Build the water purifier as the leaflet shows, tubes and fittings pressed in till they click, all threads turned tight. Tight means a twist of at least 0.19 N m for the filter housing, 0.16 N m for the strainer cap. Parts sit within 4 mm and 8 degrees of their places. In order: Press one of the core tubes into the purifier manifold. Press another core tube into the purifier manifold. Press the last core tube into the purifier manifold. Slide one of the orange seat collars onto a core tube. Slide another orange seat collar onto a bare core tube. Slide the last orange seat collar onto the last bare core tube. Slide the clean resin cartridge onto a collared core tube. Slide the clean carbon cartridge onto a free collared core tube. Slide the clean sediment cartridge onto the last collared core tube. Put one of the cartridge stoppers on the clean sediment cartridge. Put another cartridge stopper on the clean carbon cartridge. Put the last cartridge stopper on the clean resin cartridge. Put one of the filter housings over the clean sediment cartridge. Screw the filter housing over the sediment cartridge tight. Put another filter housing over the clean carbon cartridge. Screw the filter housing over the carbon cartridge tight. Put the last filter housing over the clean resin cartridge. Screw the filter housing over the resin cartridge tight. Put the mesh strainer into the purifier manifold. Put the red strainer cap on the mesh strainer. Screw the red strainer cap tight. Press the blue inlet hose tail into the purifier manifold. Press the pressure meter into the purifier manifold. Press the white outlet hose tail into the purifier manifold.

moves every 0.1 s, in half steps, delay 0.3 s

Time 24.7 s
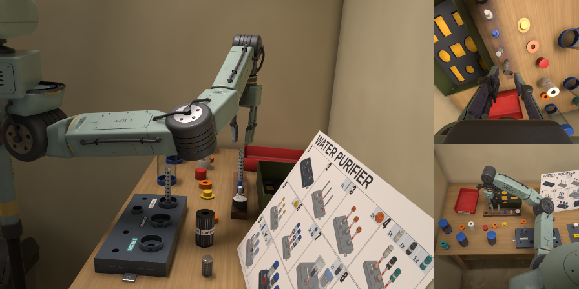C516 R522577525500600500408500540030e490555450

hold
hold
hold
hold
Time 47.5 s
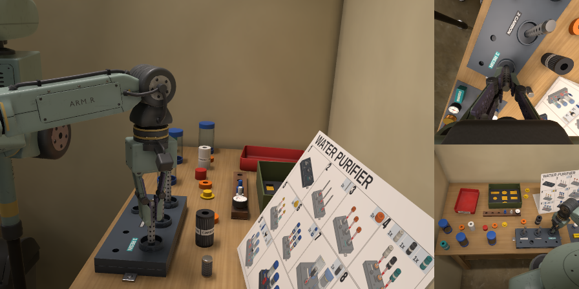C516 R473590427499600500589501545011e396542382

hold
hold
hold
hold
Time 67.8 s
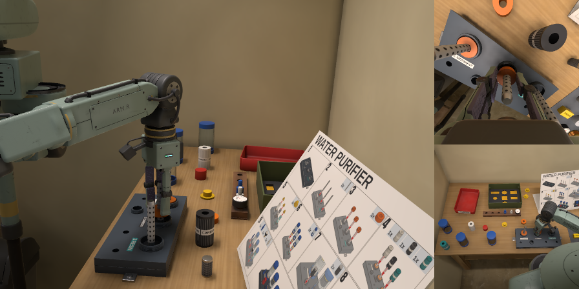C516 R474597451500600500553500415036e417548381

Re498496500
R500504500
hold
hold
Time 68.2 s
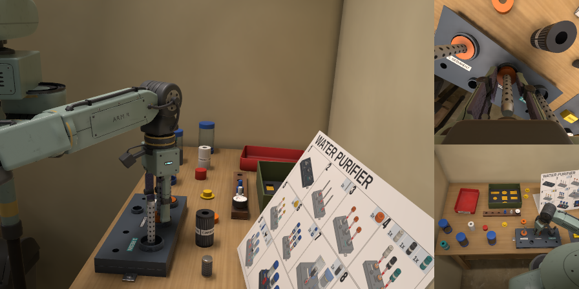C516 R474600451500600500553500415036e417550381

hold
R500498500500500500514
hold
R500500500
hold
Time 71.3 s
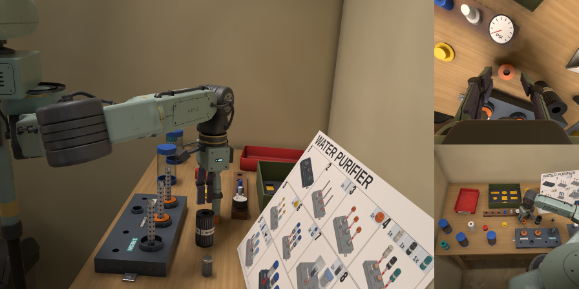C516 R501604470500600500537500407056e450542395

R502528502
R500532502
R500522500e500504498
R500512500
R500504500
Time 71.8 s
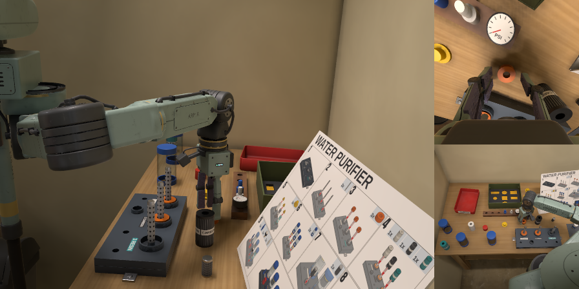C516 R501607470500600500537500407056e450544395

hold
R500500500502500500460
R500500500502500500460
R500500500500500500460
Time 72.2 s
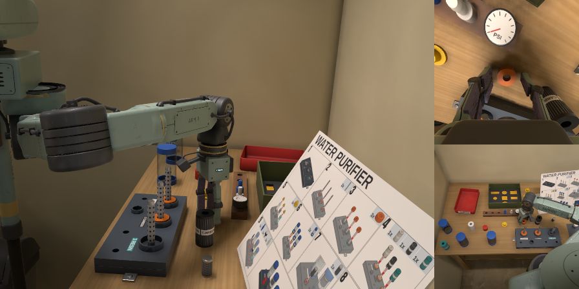C516 R501609470500600500537500407056e451544395

R500500500500500500460
R500500500500500500460
R500500500500500500490
R500500500500500500490
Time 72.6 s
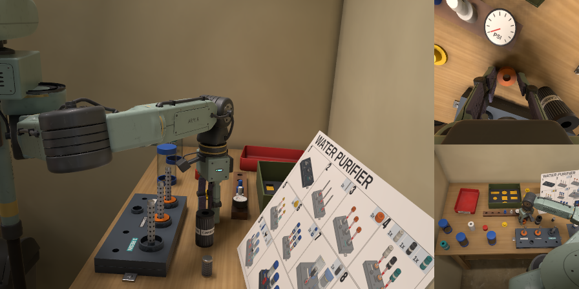C516 R501609470500600500537500407038e450544395

R500500500500500500490
hold
hold
R500478500
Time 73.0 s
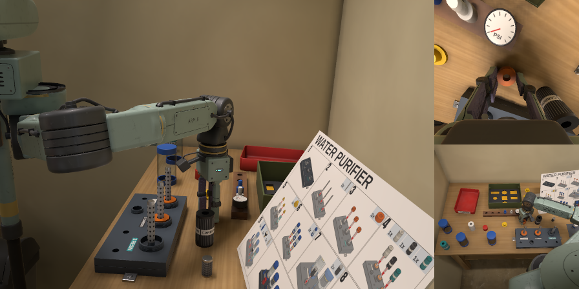C516 R501609470500600500537500407036e450544395

R500450498
R497420495
R494400489e480452504
R483394475e465450497
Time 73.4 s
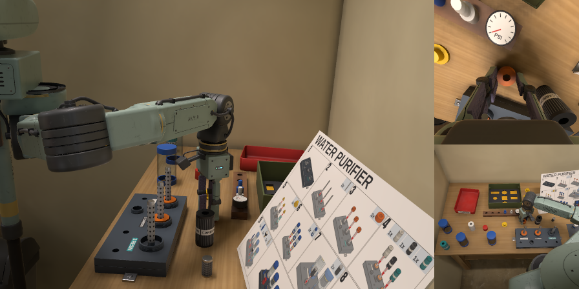C516 R501607470500600500537500407036e450544395

R473398459e449458488
R459418437
R450436422
R439456410
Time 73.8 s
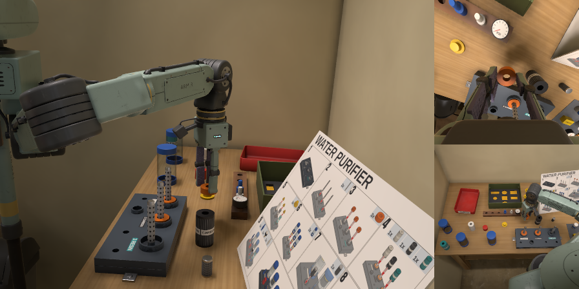C516 R499587466501600500537500407036e445536395

R436472405e401516463
R438484404e396514470
R438486404e382496481
R444492417e394496491
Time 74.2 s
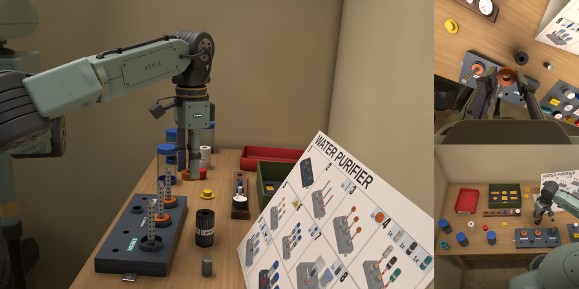C516 R488574451501600501537500407036e429534388

R454496432e410492500
R468504451e436490505
R480508469e454488505
R491512486e478494502
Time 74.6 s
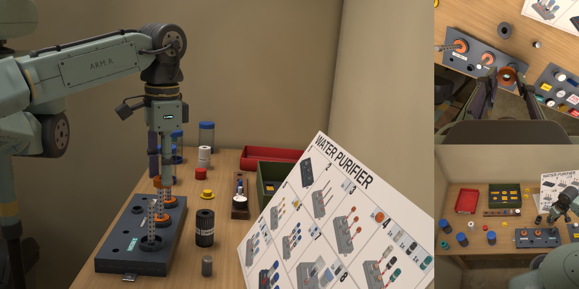C516 R476572433501600501537500407036e406535384

R496510493e492500502
hold
hold
hold
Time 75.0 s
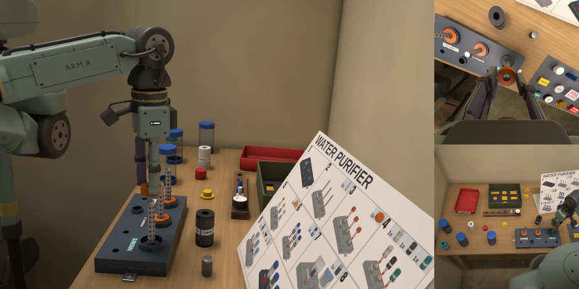C516 R473574427500600500537500407036e396534384

hold
R500502500
hold
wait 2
R500510500
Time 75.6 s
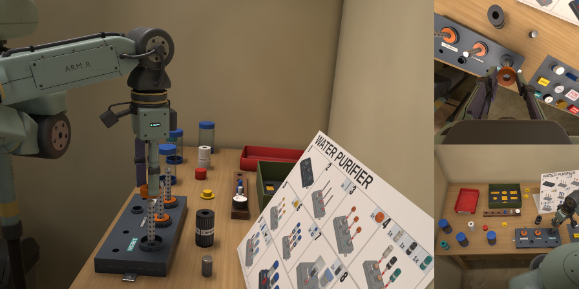C516 R472574427500600500537500407036e395534384

R500520502
R500524502
R500526500
R500540498
R500554500
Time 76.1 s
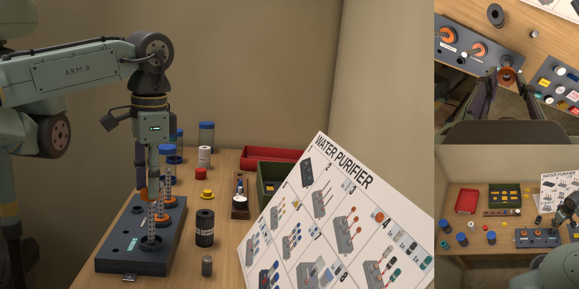C516 R472577427500600500537500407036e395536384

R500562500e497524495
R500566500e497524495
R500558500e497524495
R500544502e497520495
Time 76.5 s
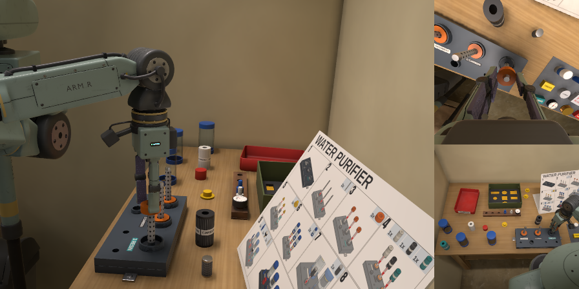C516 R472584427500600500537500407036e395540383

R500530500
R500522500
R500518500
R500516500
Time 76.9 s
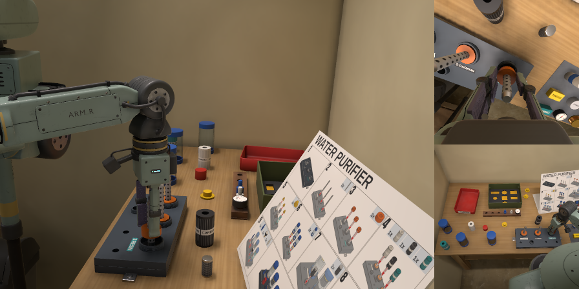C516 R473596427500600500537500407036e395544381

hold
hold
hold
hold
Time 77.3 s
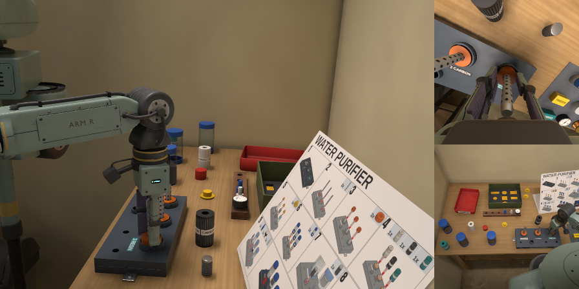C516 R473600427500600500537500407036e395547381

R500500500500500500513
hold
hold
hold
hold
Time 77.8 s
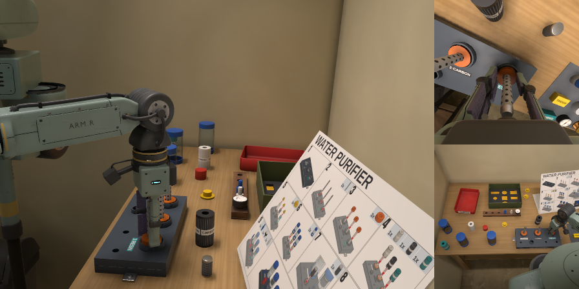C516 R473600427500600500537500407036e395547381

hold
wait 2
R500478500
R500450500
R500420502e502460510
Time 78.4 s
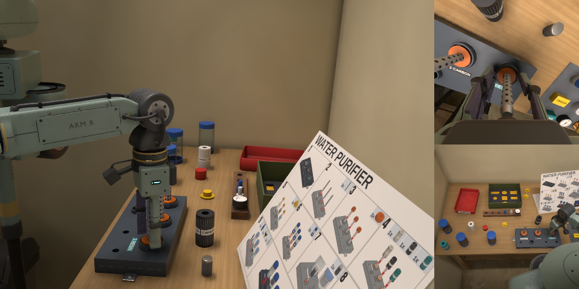C516 R473600427500600500537500407049e395547381

R500400508500502500500e505448513
R499392523e513442516
R496394542500502502508e522438518
R496414568500502502500e537440521
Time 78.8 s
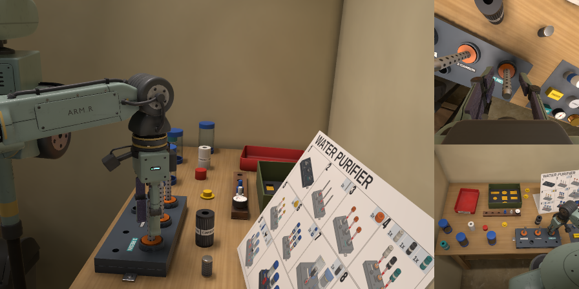C516 R472591427500600500537500407049e395543382

R496434591500504500500e560462514
R495462605500504500500e576474513
R494484611500504502500e590486512
R493500618502506502500e604492518
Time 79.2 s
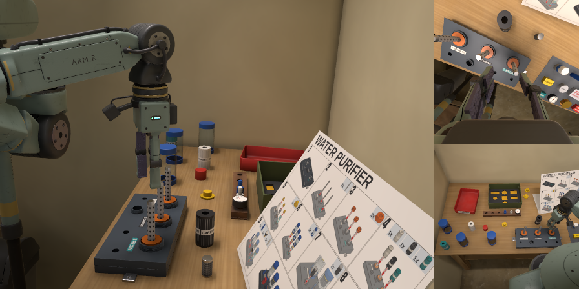C516 R472569438500600500535500406056e402529386

R494508620502506502500e613496524
R493510618502506500500e617496535
R493510618e622498547
R494510620502504500500e623494561
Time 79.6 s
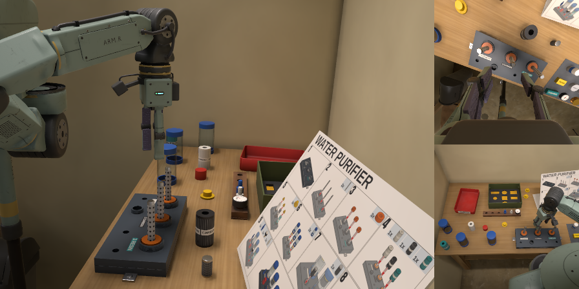C516 R471565457500600500532500405057e417526389

R494512620502504502500e621496573
R493512618502506500500e619502584
R494510620502506500500e613502595
R493510618502506500500e603504604
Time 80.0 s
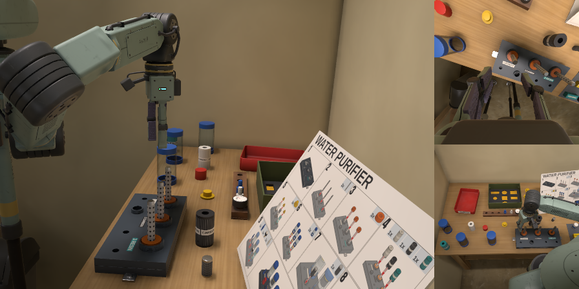C516 R470567484500600499529499404057e447524402

R493510618502504500500e596512611
R493510618502504500500e585512615
R495510617502506500500e571514618
R494512620502506500500e560514625
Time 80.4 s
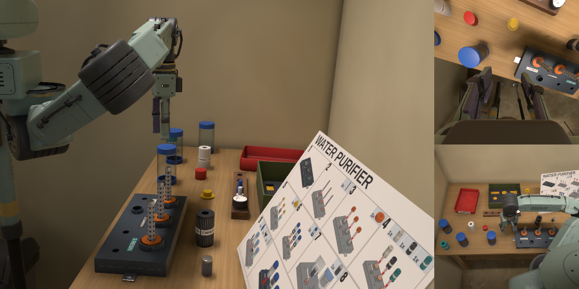C516 R468569509500600499525499403057e469525423

R494512622502504500500
R494510620502504500500e535508621
R493510618502506500500e529520623
R493514618502506500500e518516619
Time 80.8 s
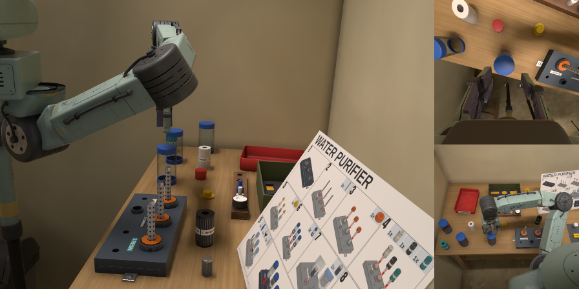C516 R467571530500600499522499402057e480526442

R496514619502504500500e503504616
R496510619502504500500e492498612
R495510617502506500500e486502611
R495512617502506498500e480506610
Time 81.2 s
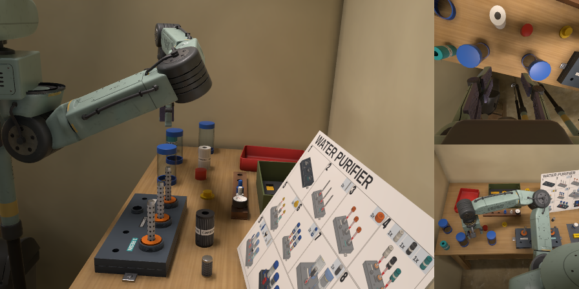C516 R466573557500600499518499402057e485528473

R494514620502504498500e473510610
R495524617502504498500e467516609
R497534605502504500500e468522592
R498548580504504499500
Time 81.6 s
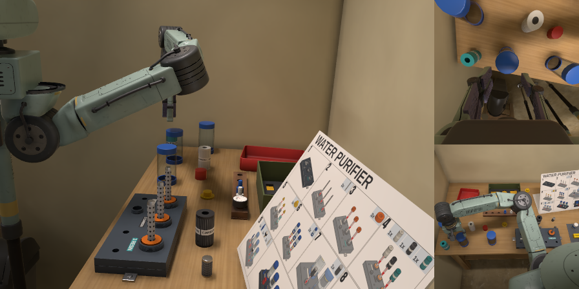C516 R465575577499600499515499401057e483528491

R499554553
R501548526502502498500
R502536512
R503522504
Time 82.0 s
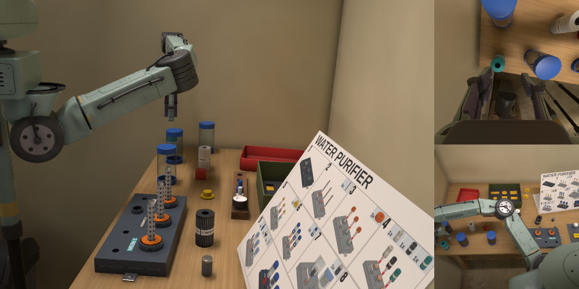C516 R463582600499600499512500401057e476534512

R500514500
R500508500
hold
hold
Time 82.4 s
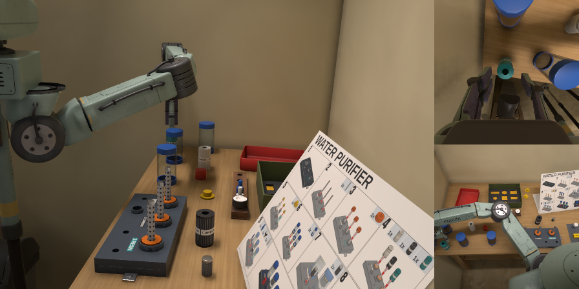C516 R464588602500600499511499401057e476537514

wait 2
R502516502
R503536505
R503550505e504516501
R500548502e506516499
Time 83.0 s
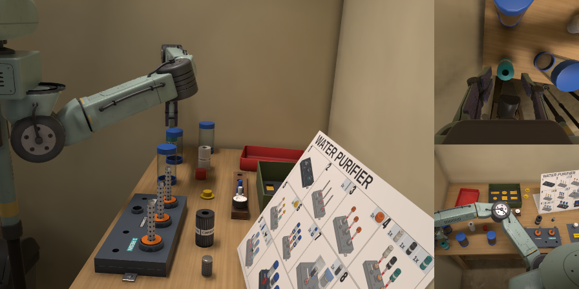C516 R464590602500600500511500401057e477538514

R500538500
R500526500
R500516500
hold
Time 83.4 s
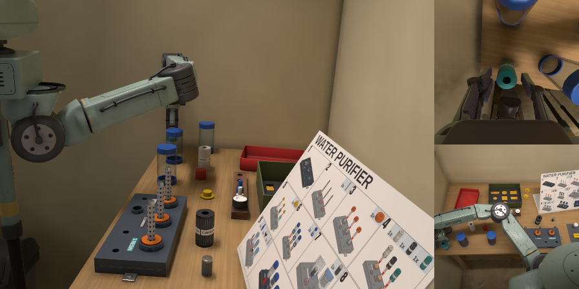C516 R464599603500600500511500401057e478542514

hold
R500498500500500500460
R500498500500500500460
R500500500500500500460
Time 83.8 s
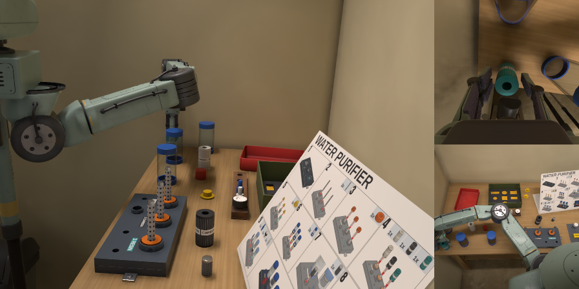C516 R464602603500600500511500401057e478543514

R500500500500500500460
R500500500500500500460
R500500500500500500461
hold
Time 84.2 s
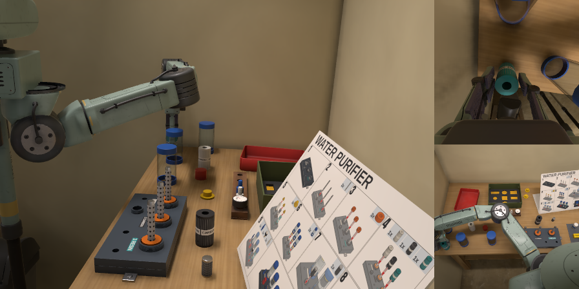C516 R464602603500600500511500401043e478543514

hold
hold
hold
R500478500
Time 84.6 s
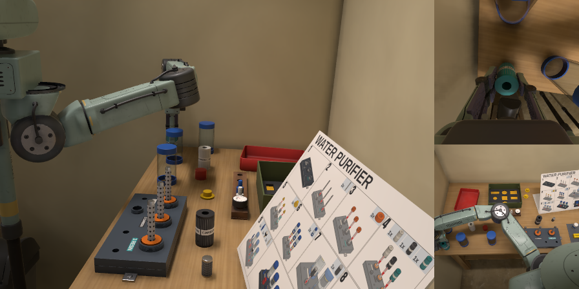C516 R464602603500600500511500401038e478543514

R500452500
R500420498e487460498
R501402494e485450495
R502390479e489446484
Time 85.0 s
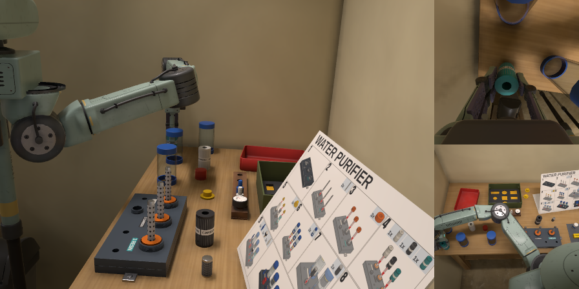C516 R464597603500600500511500401038e478541514

R501394463e494448471
R504406440500502500500
R504424422
R505448405498504500500
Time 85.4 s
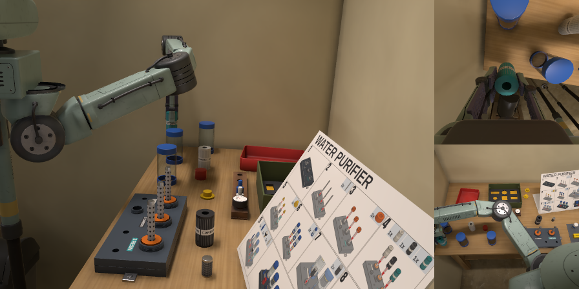C516 R464579600500600500511500401038e476534513

R507466393498504500500e524476399
R506484387498504502500e523484393
R507494386e520492390
R507500384498504502500e517498391
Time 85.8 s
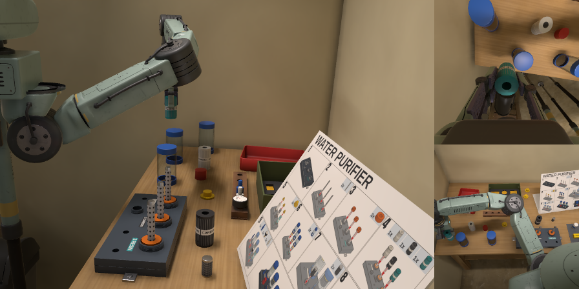C516 R465564581501600501509501400038e480524493

R505500385498504500500e511504392
R505500385e504508391
R507500384498504500500e498512390
R507500384e492516391
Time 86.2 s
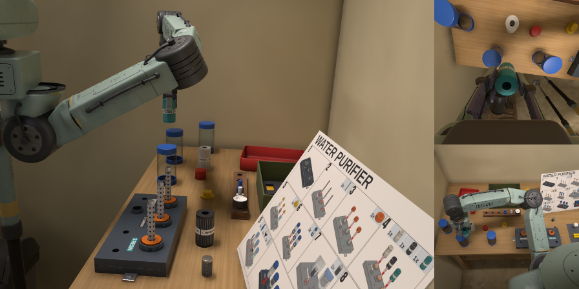C516 R466564560500600501507501400038e482523476

R505500385498504502500e486522391
R506500387e480526394
R507500386498504502500
R507500384498504500500
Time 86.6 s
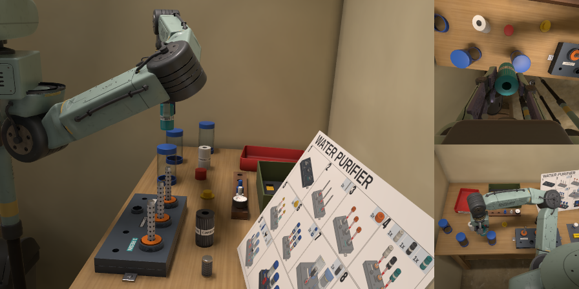C516 R467563533501600501504501400038e481526447

R507500384e449520392
R507500384498502500500e428504386
R507498382498504500500e407494384
R505498383e394494391
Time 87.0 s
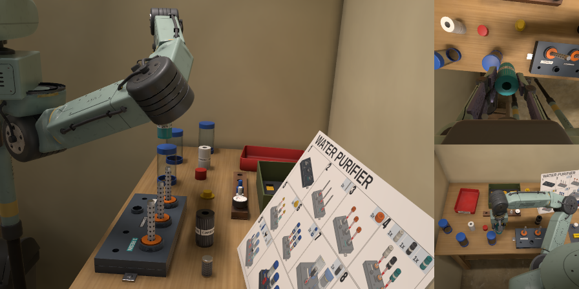C516 R468563513501600501502501400038e477531430

R505500385498504502500e391500404
R507500384e384502413
R507500384498504500500e381502424
R506498387e371492438
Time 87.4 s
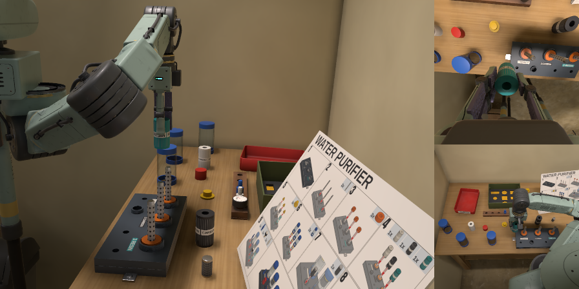C516 R469563489501600501500501400038e459532407

R505498385498504500500e369494449
R505498385e376496464
R507500384500504500500e383496475
R507500384e393496485
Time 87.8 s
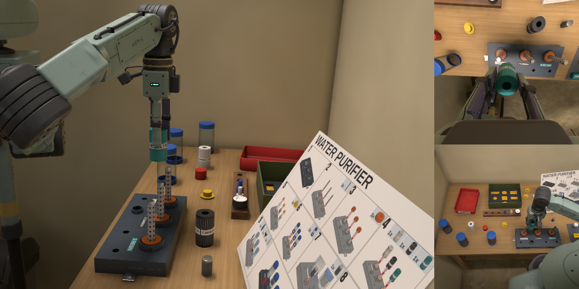C516 R471563463500600500498500400038e428532389

R506500391498504500500e403488495
R507504403e430498498
R505508425498502498500e456512495
R503512446e471512496
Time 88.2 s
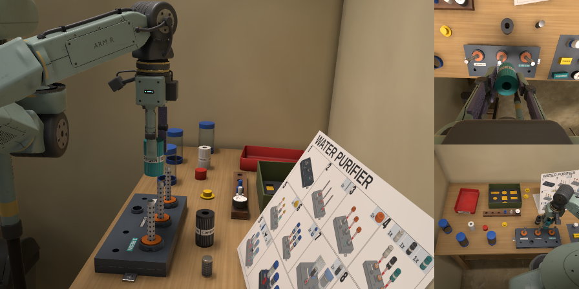C516 R472563442500600501496501400038e410532385

R503514467e476500501
R501512485e481488506
R501508494e485484507
R500504500e493488506
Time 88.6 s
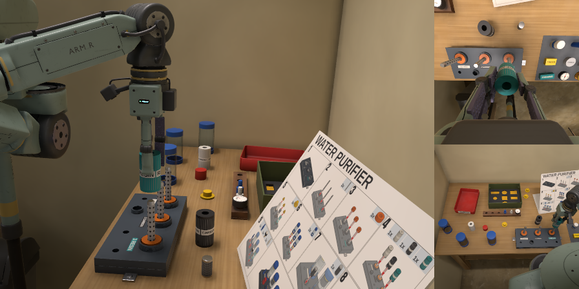C516 R472564428500600500494500400038e399533384

R500502500
hold
hold
hold
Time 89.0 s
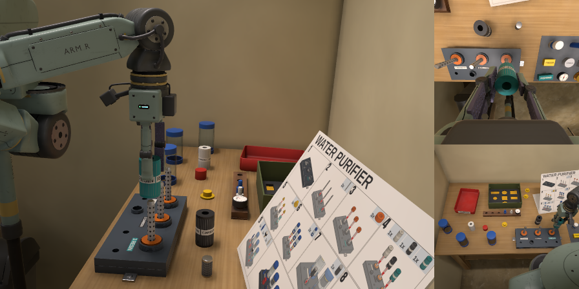C516 R472566427500600500494500400038e396531386

R500510500
R502522502
R502530502
R500534500
R498550500
